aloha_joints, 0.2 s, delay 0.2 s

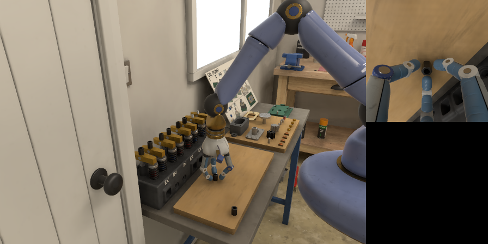R joints 11 43 29 111 -35 35 37, 485 87 42, 0 -1 -100, 100 8 0, 26, tips 0 -21 147, 19 10 147, -18 10 146. Torso joints 578. Base. Camera 141 823 594, 49 -77 -40, -85 -52 -3
[0.195, 0.755, 0.503, 1.931, -0.619, 0.619, 0.639, 0.19, 0.000, -0.021, 0.147, 0.019, 0.010, 0.147, -0.018, 0.010, 0.146, 0.578, 0.000, 0.000, 0.000]

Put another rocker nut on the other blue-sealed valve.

[0.193, 0.753, 0.501, 1.937, -0.622, 0.613, 0.642, 0.15, 0.000, -0.016, 0.147, 0.014, 0.007, 0.147, -0.014, 0.009, 0.146, 0.578, 0.000, 0.000, 0.000]
